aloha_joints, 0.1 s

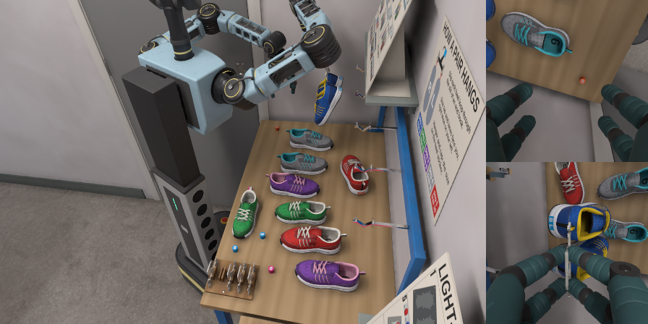R joints 134 48 -116 106 100 -104 -70, 460 -286 1201, 11 -38 -92, -46 80 -38, 0, tips 19 -6 131, 19 6 131, -19 7 130, -19 -6 130. L joints 107 -8 -101 83 -81 79 -135, 400 -132 1059, 15 0 -99, -70 70 -11, 66, tips 18 41 131, 19 -41 131, -19 -41 131, -19 41 131. Torso joints 767. Base. Camera -571 -944 1835, 48 56 -67, 68 -72 -12
[1.860, -0.146, -1.761, 1.455, -1.411, 1.381, -2.351, 0.59, 0.018, 0.041, 0.131, 0.019, -0.041, 0.131, -0.019, -0.041, 0.131, -0.019, 0.041, 0.131, 2.344, 0.835, -2.031, 1.851, 1.745, -1.812, -1.222, 0.00, 0.019, -0.006, 0.131, 0.019, 0.006, 0.131, -0.019, 0.007, 0.130, -0.019, -0.006, 0.130, 0.767, 0.000, 0.000, 0.000]

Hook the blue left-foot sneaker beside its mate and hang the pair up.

[1.860, -0.146, -1.761, 1.456, -1.411, 1.380, -2.350, 0.59, 0.018, 0.041, 0.131, 0.019, -0.041, 0.131, -0.019, -0.042, 0.131, -0.019, 0.041, 0.131, 2.256, 0.738, -2.051, 1.698, 1.699, -1.732, -1.278, 0.00, 0.019, 0.018, 0.116, 0.019, -0.030, 0.102, -0.019, -0.030, 0.101, -0.019, 0.030, 0.100, 0.768, 0.000, 0.000, 0.000]
